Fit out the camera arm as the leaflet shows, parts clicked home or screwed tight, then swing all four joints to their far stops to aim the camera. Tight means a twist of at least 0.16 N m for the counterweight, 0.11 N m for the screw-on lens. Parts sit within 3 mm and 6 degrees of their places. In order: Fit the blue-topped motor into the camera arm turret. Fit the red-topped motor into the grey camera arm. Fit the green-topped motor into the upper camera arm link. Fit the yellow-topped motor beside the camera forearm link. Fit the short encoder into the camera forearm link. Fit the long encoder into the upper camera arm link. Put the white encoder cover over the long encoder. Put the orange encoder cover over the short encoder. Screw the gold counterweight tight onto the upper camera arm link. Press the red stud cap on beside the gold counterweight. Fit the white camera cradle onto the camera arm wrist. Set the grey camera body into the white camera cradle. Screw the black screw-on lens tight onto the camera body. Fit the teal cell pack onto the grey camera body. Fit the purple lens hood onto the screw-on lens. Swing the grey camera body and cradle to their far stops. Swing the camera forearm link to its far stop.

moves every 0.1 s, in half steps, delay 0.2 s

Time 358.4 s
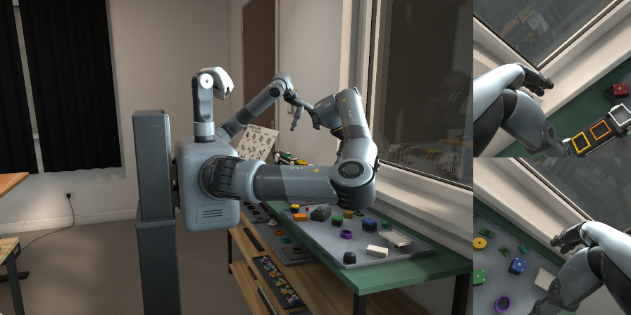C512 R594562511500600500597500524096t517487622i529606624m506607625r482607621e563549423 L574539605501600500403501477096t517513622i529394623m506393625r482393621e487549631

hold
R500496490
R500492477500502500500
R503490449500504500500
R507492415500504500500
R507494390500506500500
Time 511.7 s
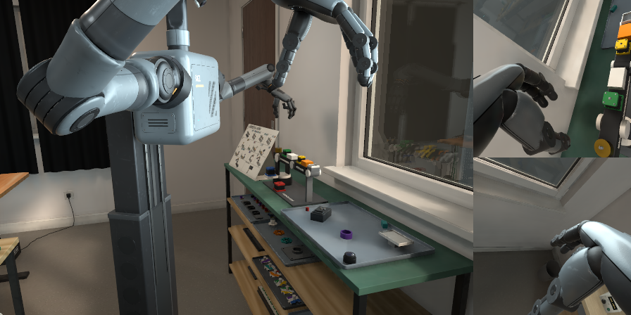C512 R529492367500600500591500458096t517487622i529606623m506607625r482607621e437497373 L563532667505599511411499546052t517488624i527419624m506419625r487459566e473505623

L618492298500504503500e559500497
L599490275497506500500e557494495
L572492260496506498500e558496492
R500500500 L543494259495506497500
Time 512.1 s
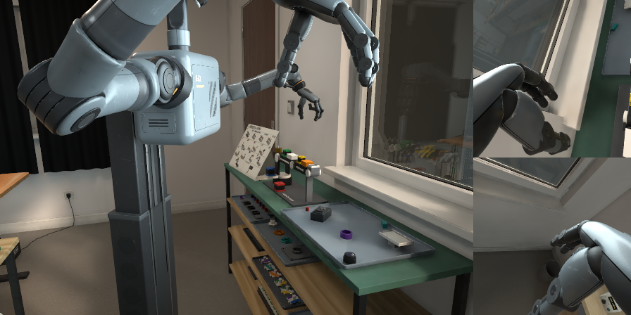C512 R530492367500600500591500458096t517487622i529606623m506607625r482607621e437497373 L589531632500599512413494548052t517487624i527419624m506419625r487459566e485505623

L512500268492508496500
L485504286488508497500
L467506314486508498500
L456506348487508500500e529490492
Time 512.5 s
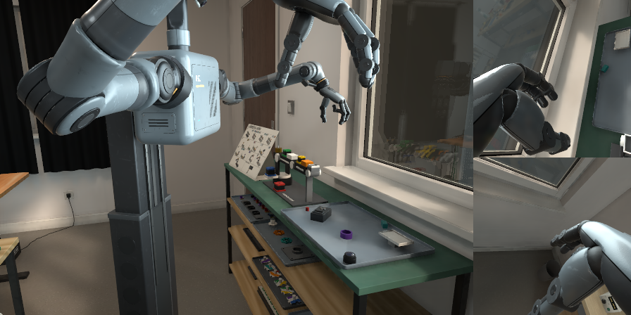C512 R530493366500600500591500458096t517487622i529606623m506607625r482607621e437497373 L599530582501599510415495552052t517487624i527419624m506419625r487459566e497502621

L454506385488506502500e517490496
R497498500 L463506422491504502500e515490496
L479504458
L493500485496502501500
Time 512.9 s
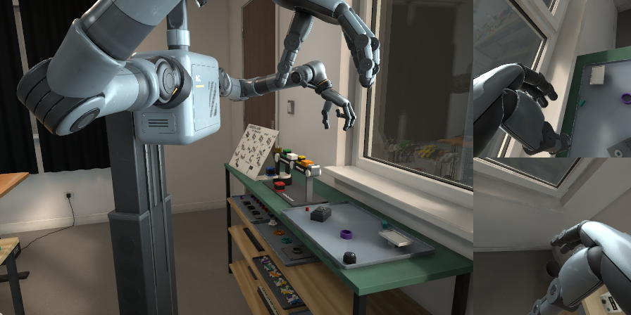C512 R530493366500600500591500458096t517487622i529606623m506607625r482607621e437497373 L591531548501600503417499556052t517487624i527419624m506419625r487459566e504499619

R501500502
hold
hold
hold
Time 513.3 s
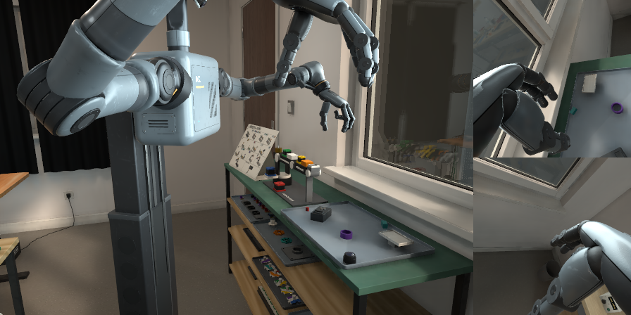C512 R530492366500600500591500458096t517487622i529606623m506607625r482607621e437497373 L588532542500600500418500558052t517487624i527419624m506419625r487459566e505499619

hold
hold
L502500499
hold
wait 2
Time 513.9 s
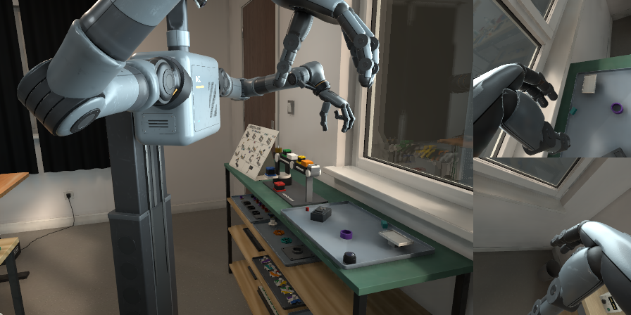C512 R530492366500600500591500458096t517487622i529606623m506607625r482607621e437497373 L588532542500600500418500558052t517487624i527419624m506419625r487459566e505499619

Li500500501
Lt500503500i500496501m500506498
Lt500511501i501488502m500521488
Lt500520500i501484501m500533469
Lt500522498i501484499m500529460
Li501487497m500517467
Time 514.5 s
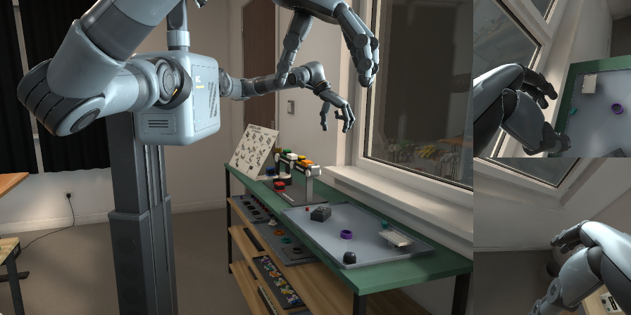C512 R530492366500600500591500458096t517487622i529606623m506607625r482607621e437497373 L588532542500600500418500558054t517491624i527414626m506426622r487459566e505499619

hold
Lm500502493
Li500499500m500501494
L498500501500498500500t500498501i499508502
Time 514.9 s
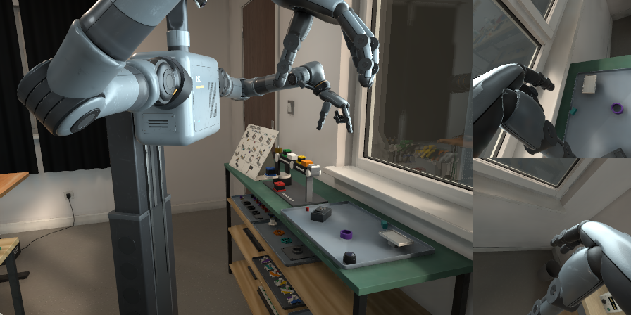C512 R530492366500600500591500458096t517487622i529606623m506607625r482607621e437497373 L588532542500600500418500558069t517512622i529396624m506456581r487459566e505499619

L498502504502496499500t500492502i498514502m500500497
L496512508503490498500t500489501i498515500
L488544517505480496500t500487501i499510497
L482576525505468493500i499509490
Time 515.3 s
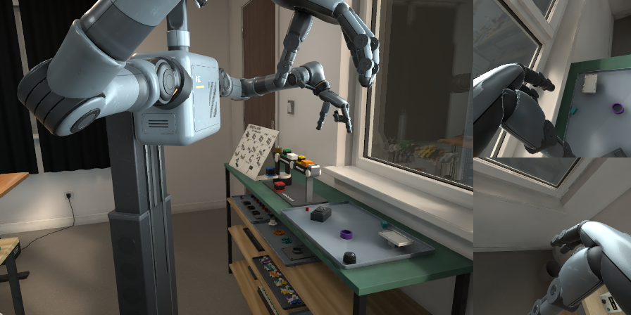C512 R530492366500600500591500458096t517487622i529606623m506607625r482607621e437497373 L588532542500600500417500556065t517511623i528402625m506457575r487459566e505499619

L478600533507458492500i499512484
L476612537509452493500t500498496i499511487
L476618537511450494500t500494492i499510493
L476620537512450496500t500488484i499510498
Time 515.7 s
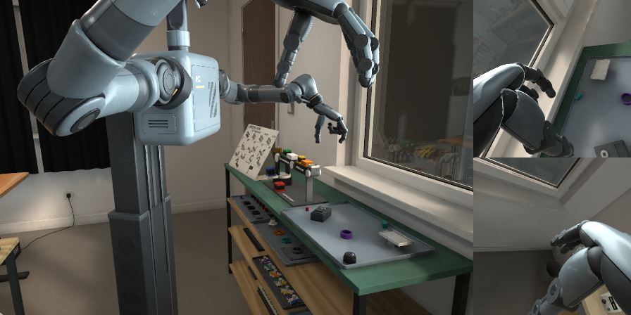C512 R530492366500600500591500458096t517487622i529606623m506607625r482607621e437497373 L585546548503600505407501537043t517497624i527418616m506456575r487459566e498504621

L477622539512450496500t500489486i499505500
L477622539515450496500t500491491i499505500
L477620539514450499500t500491497
L479618537513450500500t500494499
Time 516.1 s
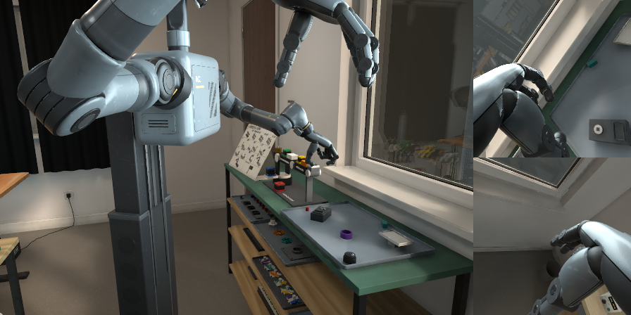C512 R530492366500600500591500458096t517487622i529606623m506607625r482607621e437497373 L580572557503599514400503500026t517486611i526430609m506456575r487459566e493518618

L482616538513452500500t501496499i500507498m500500499r500500499e494566454
L482608535513458500500t500500499i500501500m500499500r500500501e498554456
L484582531508470501500t500497500i500499500m500499500
L487552523506482501500t500498500i500499500m500500501r500500501
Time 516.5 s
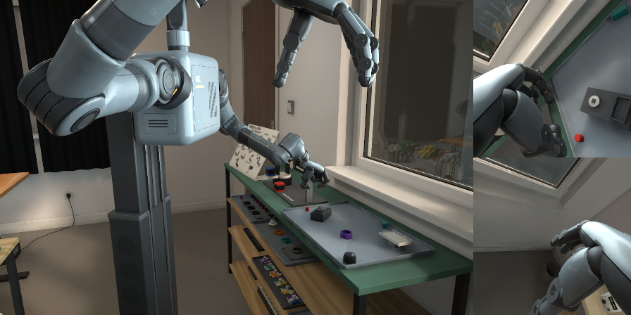C512 R530492366500600500591500458096t517487622i529606623m506607625r482607621e437497373 L576598565496597523407505464016t517478608i526434609m506456575r487459566e490535608

L493524513503492500500t501492498i500507496m500501498r500500498
Lt500499500i500499500m500501500r500501500
L500500500
Lt499502501r500500501
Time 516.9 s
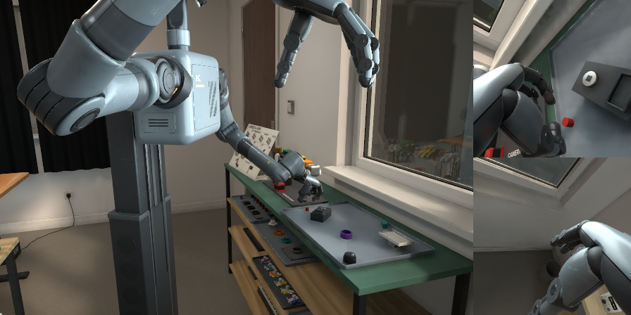C512 R530493366500600500591500458096t517487622i529606623m506607625r482607621e437497373 L573610570492596527414507450013t518475607i526435608m506456575r487459567e489540604

hold
hold
hold
hold
L495514504500506500500
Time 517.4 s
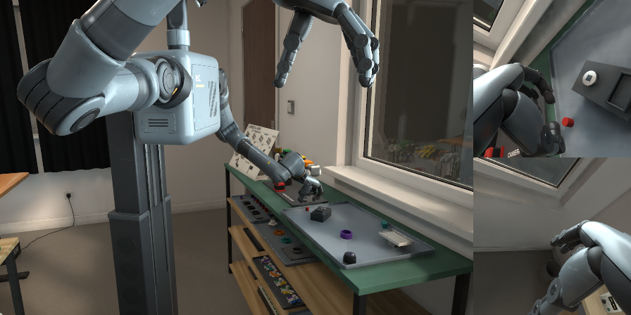C512 R530492366500600500591500458096t517487622i529606623m506607625r482607621e437497373 L573610570492596527414507450013t517475607i526433609m506457575r487460567e489540603

L492530506500510500500
L492540509
L496540511500504500500
L497536510
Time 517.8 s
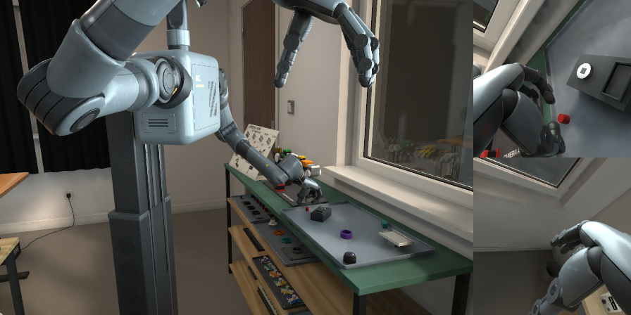C512 R530492366500600500591500458096t517487622i529606623m506607625r482607621e437497373 L572615571493596527412507454013t517475607i526433609m506457575r487460567e489540604

L498528507
L498516504
hold
L498506501
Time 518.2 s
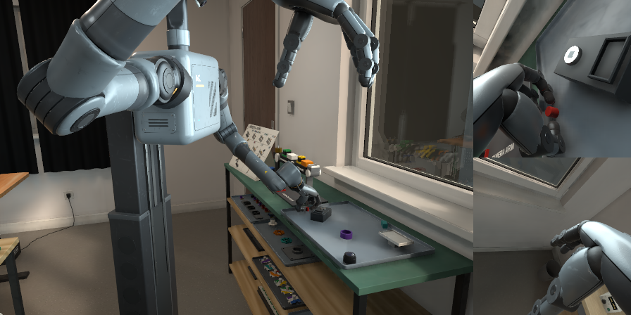C512 R530492366500600500591500458096t517487622i529606623m506607625r482607621e437497373 L572621573494596527411507455013t517475607i526433608m506457575r487460567e488541603

Lt501500501i500500501
Lt501498501i500502501
L498504501t501496501i500504501
L498504501i500504500
Lt500496500i499505500
Li500505500
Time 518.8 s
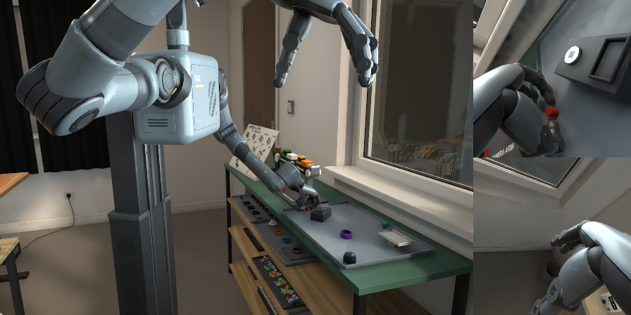C512 R529492366500600500591500458096t517487622i529606623m506607625r482607621e437497373 L572621573494596527411507455010t517472607i526435609m506457575r487460567e488541603

hold
Lt500498500i499504500
L498502501i499504501
Lt500498501
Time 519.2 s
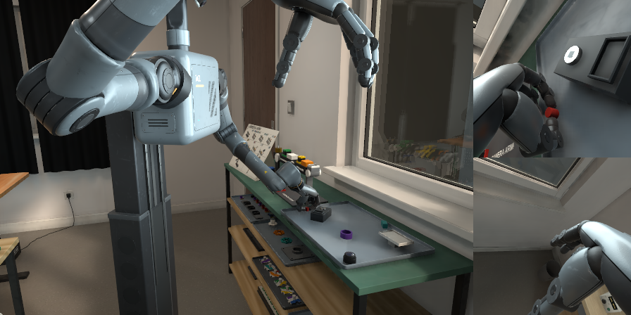C512 R529493366500600500591500458096t517487622i529606623m506607625r482607621e437497373 L572621573494596527411507455004t517469607i525441608m506457575r487460567e488541603

Lt501500499i500501499
Lt501497498i500503498m500500497r500500497
Lt502494497i500505496
Lt501496498i500504498m500500497r500500497
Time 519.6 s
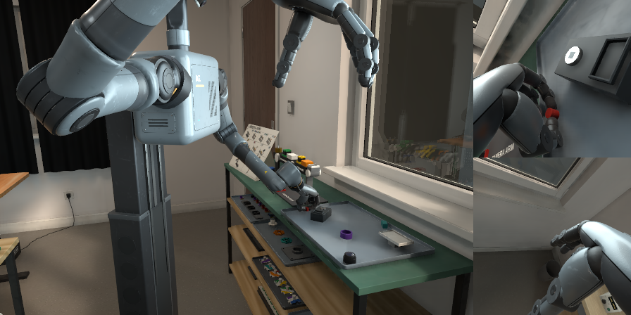C512 R530492366500600500591500458096t517487622i529606623m506607625r482607621e437497373 L572621573494596527411507455003t517469607i525443608m506457575r487460567e488541603

L498498501t501496498m500500497r500500497
L500492500t501497499m500500497r500500497
L502484499i500503499m500500497r500500497e506492508
L502478496t500500501i500501500m500500497r500500497
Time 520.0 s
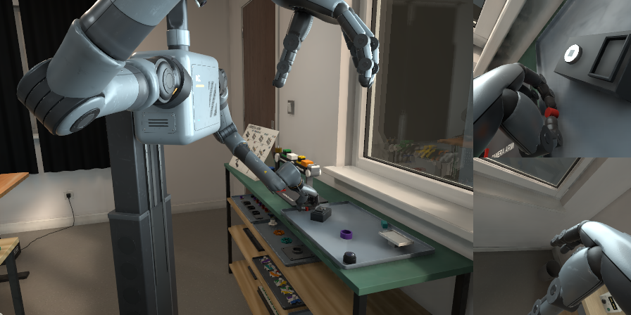C512 R530492366500600500591500458096t517487622i529606623m506607625r482607621e437497373 L571621573493596527411507455002t517468606i525443608m506457571r487459563e488541603

L502476493m500500497
L501480494t500498500i500503499r500499498
L500488497t501496499m500499498
Lr500499499
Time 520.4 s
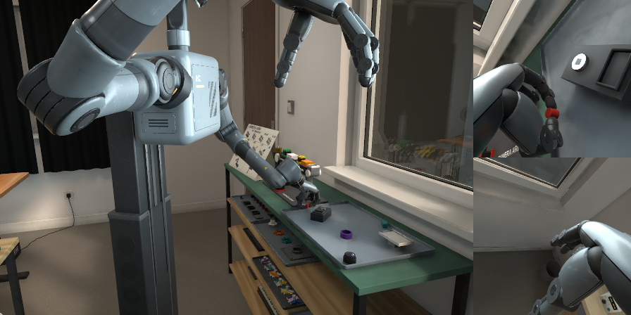C512 R530492366500600500591500458096t517487622i529606623m506607625r482607621e437497373 L572617572494596527411507455003t517469607i525443608m506457567r487459559e488540604

Li500503499
Li500504499
L500498500
L498492494500498500500
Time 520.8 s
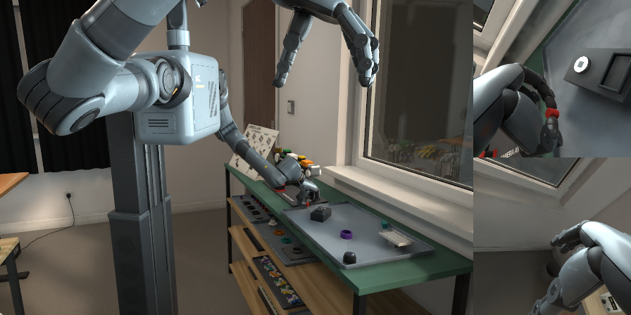C512 R530492366500600500591500458096t517487622i529606623m506607625r482607621e437497373 L572616572493596527411507455002t517468607i525443609m506456565r487458558e488540605

L491486489500496500500
L476488476500490500500
L463496466500484500500
L460500463500484500500i500504498
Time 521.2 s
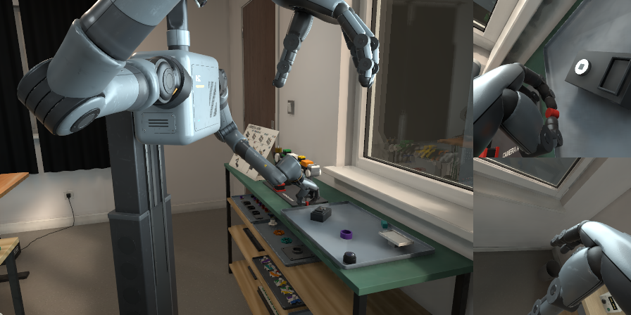C512 R530492366500600500591500458096t517487622i529606623m506607625r482607621e437497373 L570614570493596527412507453002t517468607i525443609m506456565r487458558e488540604

L466502471500486500500t500497499
L478514482
L491522492500496500500
L499518498
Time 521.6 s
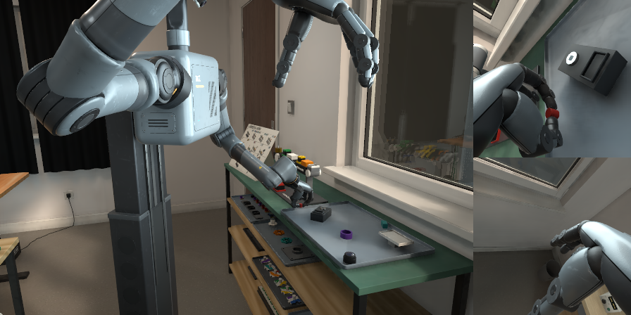C512 R530493366500600500591500458096t517487622i529606623m506607625r482607621e437497373 L563614563490596526418507444002t517468607i525443609m506456565r487458558e485545600

Li500503498e507498502
hold
hold
L500510500
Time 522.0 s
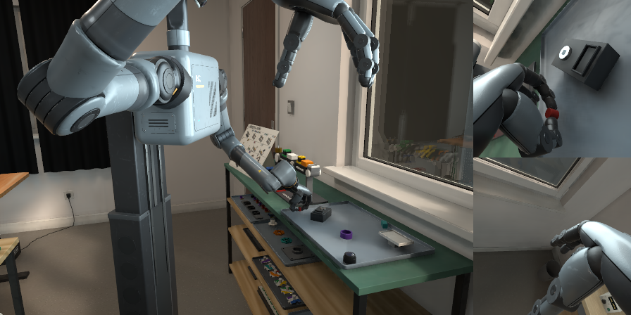C512 R530492366500600500591500458096t517487622i529606623m506607625r482607621e437497373 L562617563490596526418507443002t516468607i525444609m506456565r487458558e485546599

L500518500
L500522500
L500520500
hold
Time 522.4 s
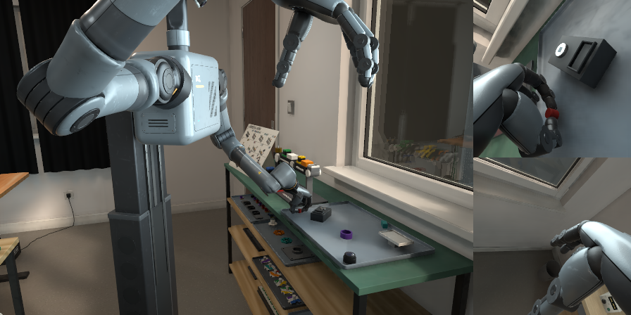C512 R530492366500600500591500458096t517487622i529606623m506607625r482607621e437497373 L562620563490596526418507443002t516468607i525443609m506456565r487458558e485546598

hold
Lt502496499i500504498
Li500503499
Lt501497499
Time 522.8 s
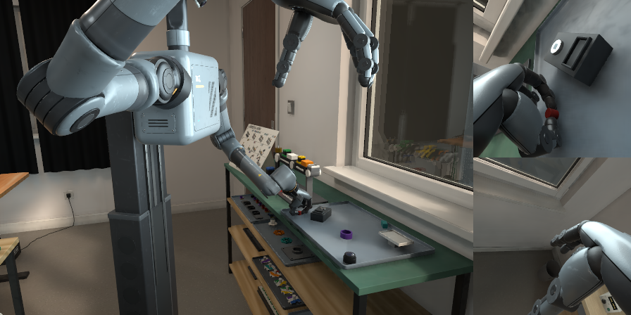C512 R530492366500600500591500458096t517487622i529606623m506607625r482607621e437497373 L562621563490596526418507443002t516468607i525444608m506456565r487458558e485547597

Lt500499500i500501500
L500500500t500501500i500499500
Lt500502500
Lt500502500i500498500
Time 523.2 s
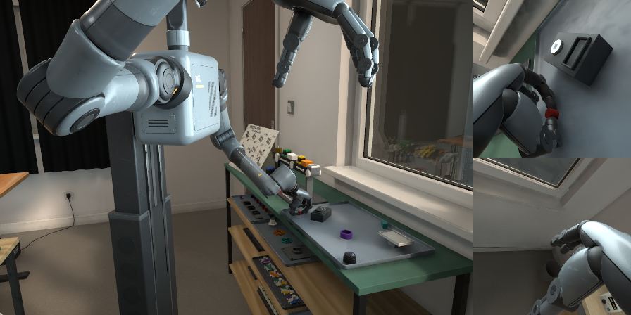C512 R530492366500600500591500458096t517487622i529606623m506607625r482607621e437497373 L562621563490596526418507443002t516469607i525443608m506456565r487458558e485547597

Lt500503500i500497500
Lt500506500i501492500m500500501r500500501
Lt501510500i501487500m500501505r500501505
Lt501507500m500500506
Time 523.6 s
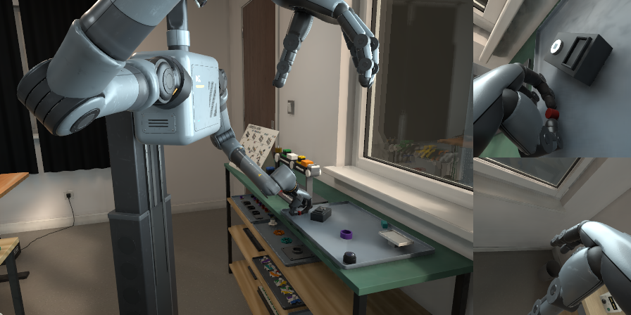C512 R530492366500600500591500458096t517487622i529606623m506607625r482607621e437497373 L562621563490596526418507443006t516471607i525441608m506456565r487458558e485547597

Li500495501m500500506r500501506
Lm500500505r500500504
Lm500500504r500500504
Lt501495500i500504499m500500501r500500501
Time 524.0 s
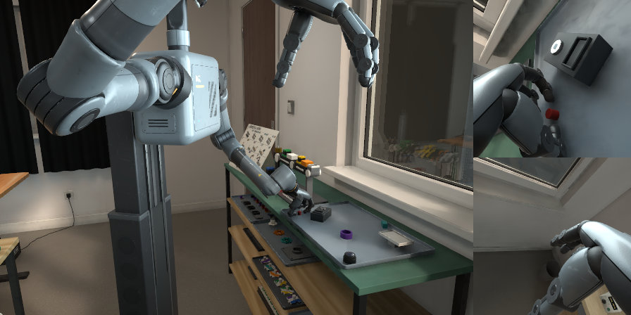C512 R530492366500600500591500458096t517487622i529606623m506607625r482607621e437497373 L562621563490596526418507443019t517479607i526430609m506456572r487460564e485547597

L500496500t501490498i499509496m500500497r500500497
L503480498t502484496i499514494r500500497
L509464495t501485495i499513494m500500497r500500497
L507458497494494499500t501490497i499508497m500500497r500500497
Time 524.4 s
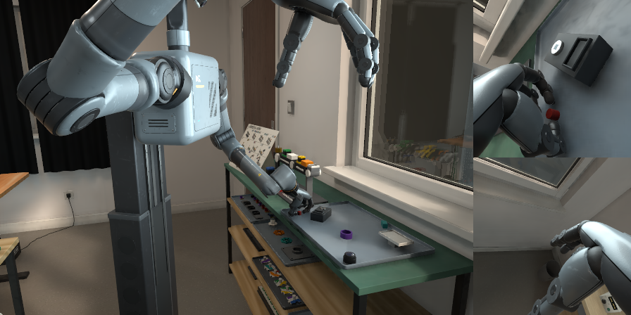C512 R530492366500600500591500458096t517487622i529606623m506607625r482607621e437497373 L562620563490596526418507443010t518473606i526436607m506456572r487459565e485547598

L503462498488488494500t499509503i501490505m500500504r500500503
L498472504481480489500t499513505
L492480509476474486500
L492486509476474486500r500500502e466492509
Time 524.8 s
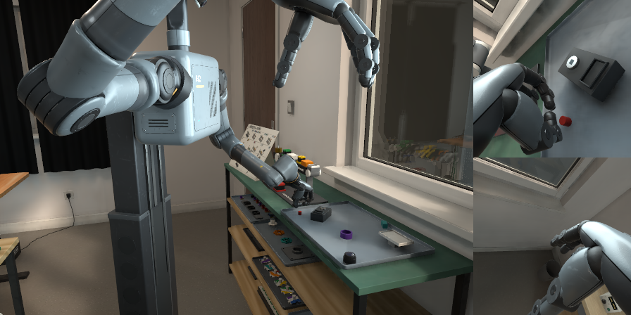C512 R530493366500600500591500458096t517487622i529606623m506607625r482607621e437497373 L563612562492598519422505438001t518466605i525441606m506456572r487460564e484546599

L493490508480478488500
L494498502488484492500
L495508494493492495500
L498508494
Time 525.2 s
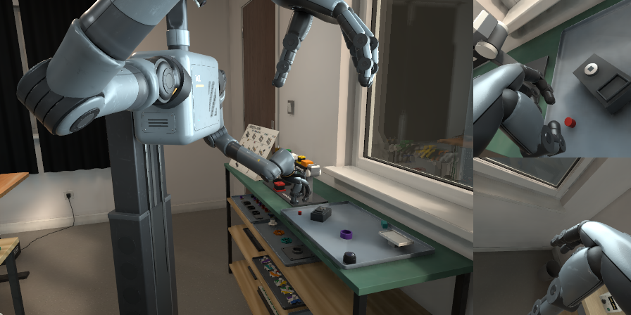C512 R529492366500600500591500458096t517487622i529606623m506607625r482607621e437497373 L562610563499600502434501425013t518474608i526433608m506456575r487460567e477545600

hold
hold
hold
L501512502500508500500
L502524503500514500500
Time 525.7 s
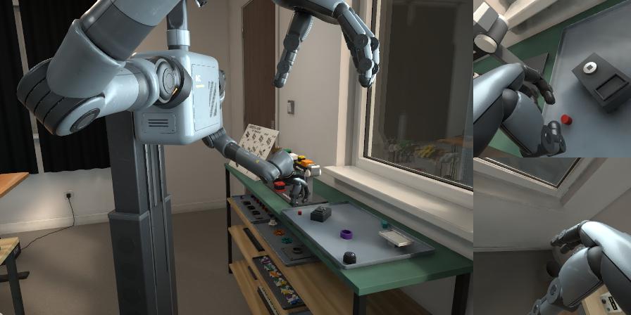C512 R530492366500600500591500458096t517487622i529606623m506607625r482607621e437497373 L561611562500600500436501423013t518475608i526433608m506456575r487460567e476545599

L500538503500512500500
L498544501500506500500
L500542500
L500534500
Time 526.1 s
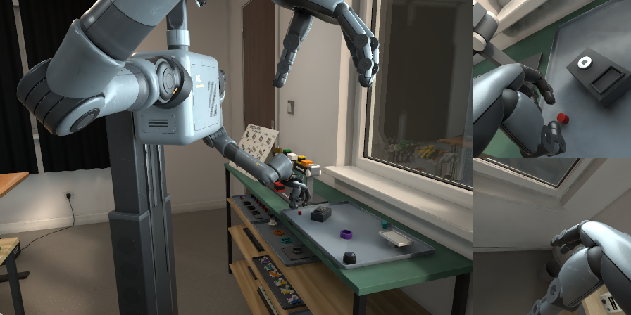C512 R530492366500600500591500458096t517487622i529606623m506607625r482607621e437497373 L562616562500600501431501428013t518475608i526433608m506456575r487460567e476545600

L500520500
hold
hold
Lt500501501i500500501
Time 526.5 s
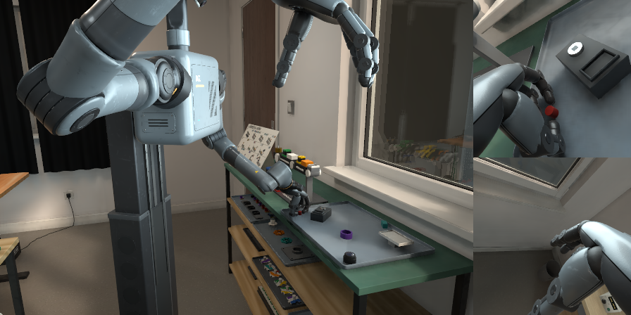C512 R529492366500600500591500458096t517487622i529606623m506607625r482607621e437497373 L562622562501600501430501428013t517474607i526433608m506456575r487460567e476546598

Lt500498501i500502501
L500504500t500496501i500504501
Li500504500
L500504500t500496500i500505500
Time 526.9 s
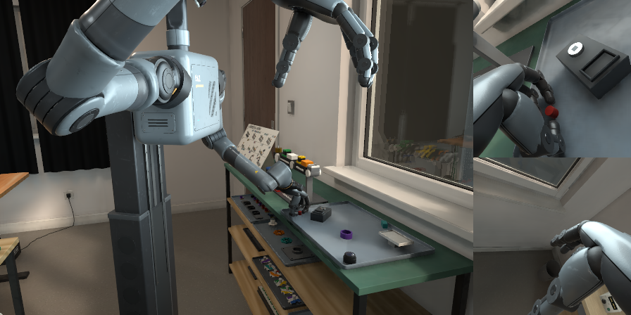C512 R529492366500600500591500458096t517487622i529606623m506607625r482607621e437497373 L562622562501600500430501428012t517474607i526434609m506456575r487460567e476546598

Li500505500
hold
Lt500498500i500504500
Li500504501
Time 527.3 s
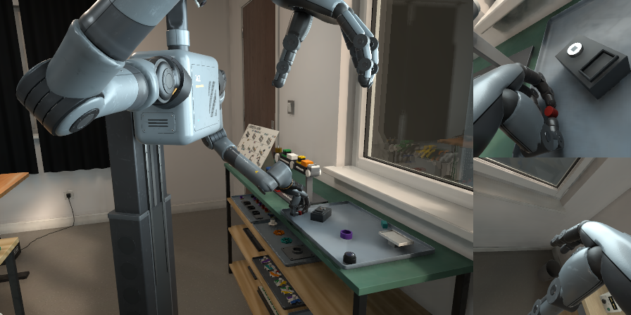C512 R529493366500600500591500458096t517487622i529606623m506607625r482607621e437497373 L562622562501600500430501428005t517469607i525440608m506456575r487460567e476546598

Lt500503500i500500501
Lt500500499i500501499m500500499r500500499
L498504501t501496498i500503497m500500497r500500497
Lt501493498i500506497
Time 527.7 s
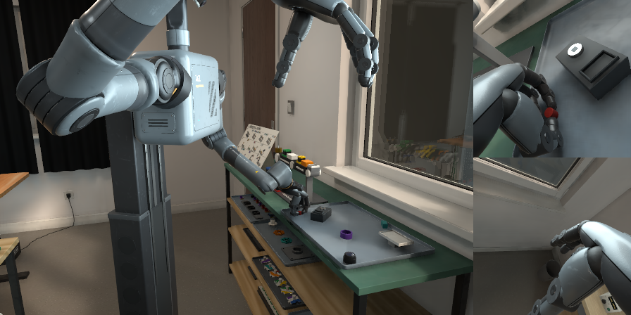C512 R529492366500600500591500458096t517487622i529606623m506607625r482607621e437497373 L562622562501600500430501428004t517470607i525442609m506456575r487460567e476546598

Lm500500497r500500497
L498498501t501494499i500506498m500500497r500500497
L498492501m500500497r500500497
L500484500m500500497r500500497e503492510
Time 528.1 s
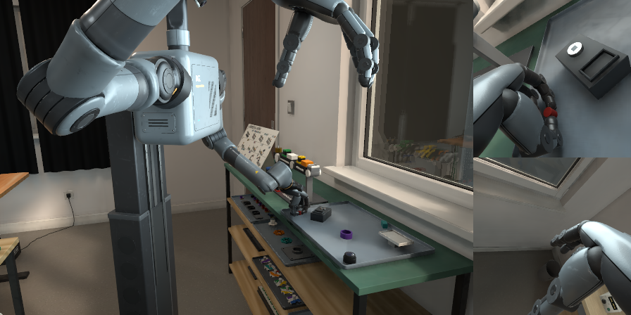C512 R530492366500600500591500458096t517487622i529606623m506607625r482607621e437497373 L562622562501600500430501428002t517468606i525443608m506456572r487460563e476546598

L500476500t501497500i500504499m500500497r500500497
L502476499t501498500i500503499m500500497
L500480500m500500497r500499498
L500488500
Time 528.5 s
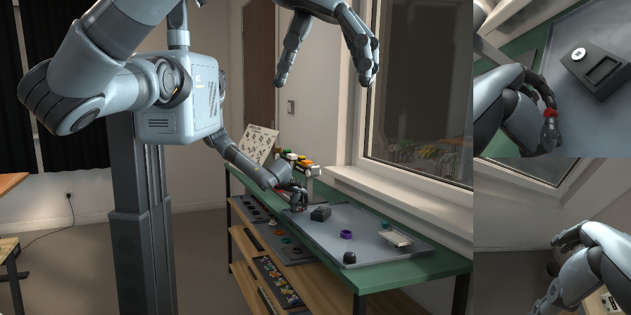C512 R530492366500600500591500458096t517487622i529606623m506607625r482607621e437497373 L562619562501600500430501428002t517468607i525443609m506456568r487460560e476545600

hold
hold
hold
L500476500
L500450500
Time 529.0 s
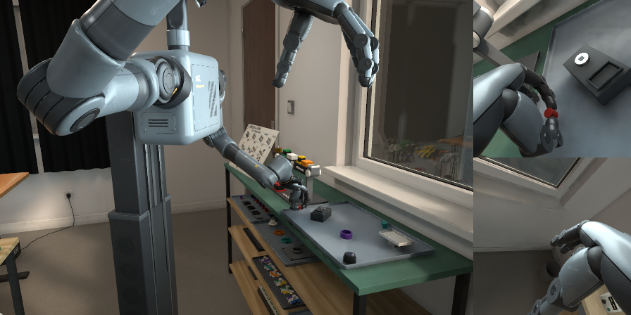C512 R530492366500600500591500458096t517487622i529606623m506607625r482607621e437497373 L562616562500600501430501428002t517468607i525443609m506456565r487459558e476545600

L500434503
L501424504t501496498i500504498r500499500e501480520
L503418507t501497498i500503498e503478523
L506416511t501496498i500504498m500499499r500499499e503478520
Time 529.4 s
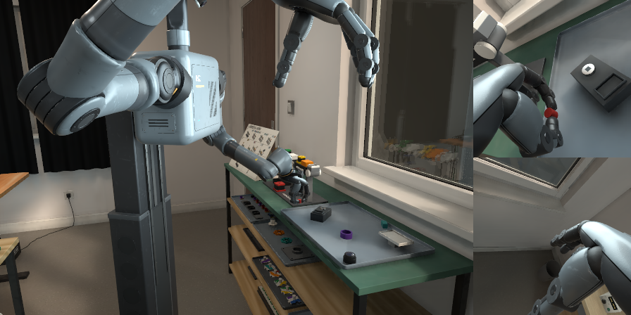C512 R530492366500600500591500458096t517487622i529606623m506607625r482607621e437497373 L562608562501600500430501428002t517468607i525443609m506456565r487459558e475543602

L508414517500502500500t501496498i500505497e502478519
L512412524t501495498e503476520
L513414536501502502500m500500499r500500499
L519416546t501498500i500503499
